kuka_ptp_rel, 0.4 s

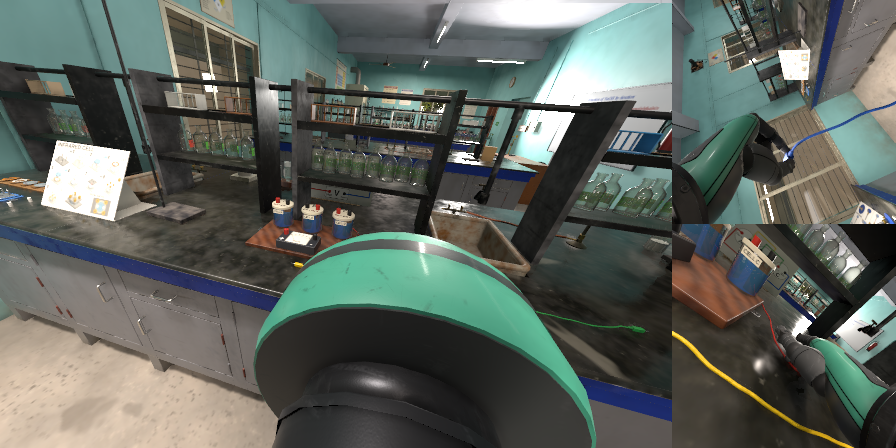R joints -11 -5 82 115 1 -47 16, 36 -719 -15, 0 -43 -90, 1 -90 43, 0, tips 64 96 80, 23 80 105, 5 84 111, -14 78 106, -31 69 91. L joints 87 31 -37 104 45 -81 -45, 586 128 490, 88 32 -34, -34 94 0, 1, tips 15 -35 124, 16 -58 125, 7 -45 64, -10 -42 57, -22 -42 52. Torso joints 288. Base. Head -75 26. Camera 61 -88 492, 20 -87 -45, -96 -26 8

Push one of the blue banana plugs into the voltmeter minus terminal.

R: SET_middle({middle_x -1.0, middle_y 0.0, middle_z 0.0})
L: GRIP(0.0)
